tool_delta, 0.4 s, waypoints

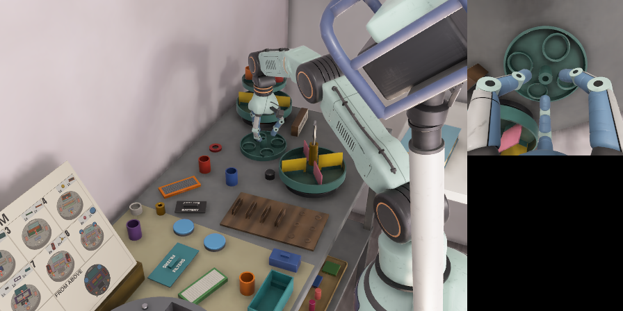R 66 965 1482, 0 100 0, -100 0 -3, 47, tips 0 -32 147, 27 16 147, -27 16 147. Base. Camera 1025, -2 58 81, 100 3 0

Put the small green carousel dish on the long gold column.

R500500516500500501487t500507500i494497500m505497500
